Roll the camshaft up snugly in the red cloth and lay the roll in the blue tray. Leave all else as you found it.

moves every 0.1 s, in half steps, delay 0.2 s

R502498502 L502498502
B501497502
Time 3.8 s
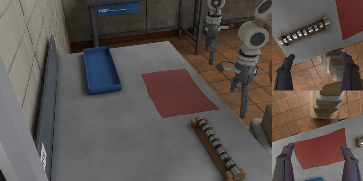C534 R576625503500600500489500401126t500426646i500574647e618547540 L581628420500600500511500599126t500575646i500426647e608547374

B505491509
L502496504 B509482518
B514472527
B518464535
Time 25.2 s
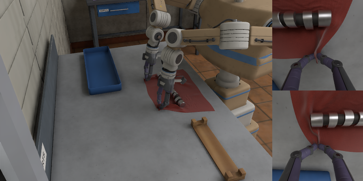C534 R507665523483598496523500403000t500492646i500508647e520570574 L520665463484599495530500405000t500504647i500489647e578580446

R506462501t500531480i500457467 L514452503500502500500t500468478i500544468
R512452503t500526485i500463476 L522440504500504500500t500473484i500537477e518458494
R522446504t500520489i500471483 L535436505500506500500t500479488i500530484e527444489
R533448505t500517492i500475487 L547440506500506500500e533448483
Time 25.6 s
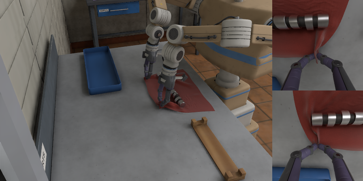C534 R508660523483598496523500403000t500492646i500508647e521565575 L522658464484599495529500404000t500504647i500489647e581573444

R543452508 L559448508500506500500t500480490i500527486e536452478
R551464511t500519491i500473485 L565466510t500477487i500531482e536460478
R553480513 L570482513500504498500t500474484i500535478
R557500513t500519490 L570504515t500472482i500539474
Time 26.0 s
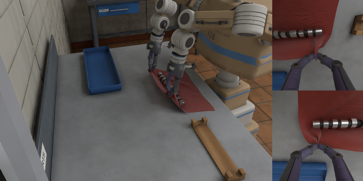C534 R515650525483598496523500403000t500492647i500508647e524558577 L533647465482598495525500403000t500504647i500488647e589562439

R557520513t500522488i500469481 L564526514t500469479i500543470
R551534513t500517491i500475486 L553542513t500467476i500546465
R541542512 L539552510i500546466
R529546509e496524478 L525556506t500470479i500543470
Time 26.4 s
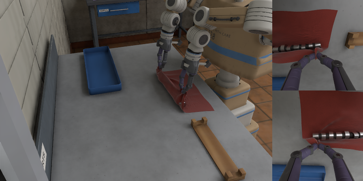C534 R527652527483598496523500403000t500492647i500508647e525559575 L547650468483598495523500403000t500504647i500488647e592564434

R515548507 L512552503t500467477i500546466
R502538502t500519491i500473485 L504540502
R500526502t500522488i500469481 L500526500
R500514502t500519490i500473485 L500514500
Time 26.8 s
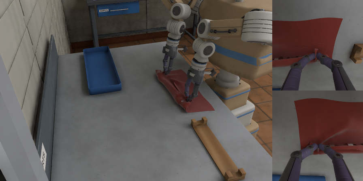C534 R532662528483598496523500403000t500492646i500508647e523564571 L551662469483599496524500403000t500504647i500488647e590571432

Rt500522488i500469481
Rt500525485i500465477 L500502500500500500500
Rt500520489i500471483
Rt500517492i500475487
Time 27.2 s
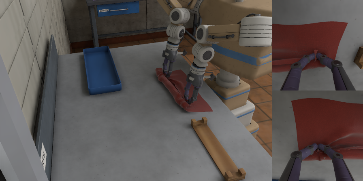C534 R532665528483598496523500403000t500492647i500508647e523566570 L550664469483599496523500403000t500504647i500488647e589572432

Rt500515492i500478488 L502500498t500471480i500543470
R500498504t500501497i500494495 Lt500490491i500523486
R501498506t500484499i500514499 L504500496t500516499i500494498
R501498506t500477500i500523500 L503500494500500498500t500526500i500481500
R501498506500500498500t500479501i500524501 L503498494t500528501i500476501
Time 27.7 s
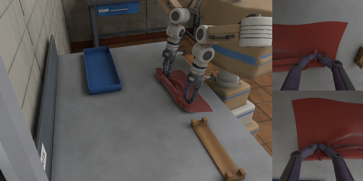C534 R532665528483598496523500403001t500491646i500508646e523566571 L550665469483598496523500403000t500505645i500489646e589572432

R501498508t500490500i500513500 L504496496500500498500i500483501e502494502
R501498508502500498500 L504496496500500498500t500505500i500494500
R501496508i500501500 L502496496500500498500t500499500
R501496508500500498500 L502496496
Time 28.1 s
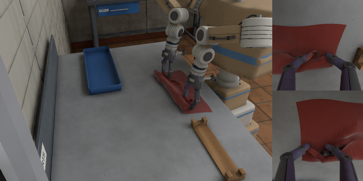C534 R531665530484599496523500403046t500468646i500531646e522566572 L551665467485599496523500403049t500534646i500469646e590571431

R501498508 L504498496500500498500
R501498508500500498500 L504496496502500498500t500499500
R503494508502500496500 L506494495502500496500
R505490510501500494500 L508490495501500494500
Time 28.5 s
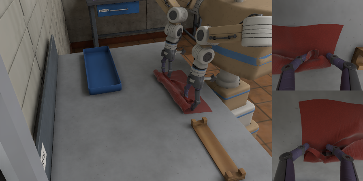C534 R531665531486599497523500403046t500468646i500531646e521566574 L551665466486599497523500403047t500532646i500468646e591572431

R507486511503500490500 L512486497501500490500
R515480513503500486500 L518480498503500486500
R527472513504500480500 L528472499504500480500
R548472516506500475500 L540470502506500475500
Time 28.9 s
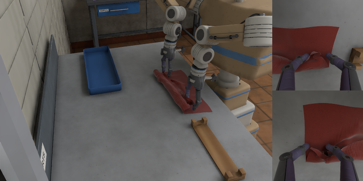C534 R532663533492600498523500403046t500468646i500531646e520565578 L553663465493600498523500403046t500532646i500468646e592570430

R574478517508500475500e499496506 L553478503508500475500
R584488516506500477500e500502496 L555486503506500477500e506492497
R571492511504500482500e497506494 L544492502504500482500e505484506
R549496509503500488500 L530496503503500488500e503486508
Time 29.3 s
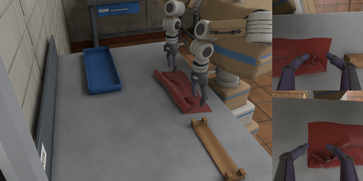C534 R545658536509600502523500403046t500468646i500531646e520564580 L563658465509600503523500403046t500532646i500468646e594567430

R523498506501500494500 L514496503
L504496502500500498500
hold
L502498502
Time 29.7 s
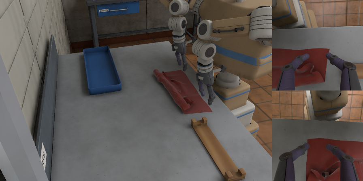C534 R554657538517599504523500403046t500468646i500531646e519565580 L568657465517598504523500403046t500532646i500468646e595565430

hold
L502500502
R500504500500498500500 L500506500
R500514498500496500500 L500512500500502500500
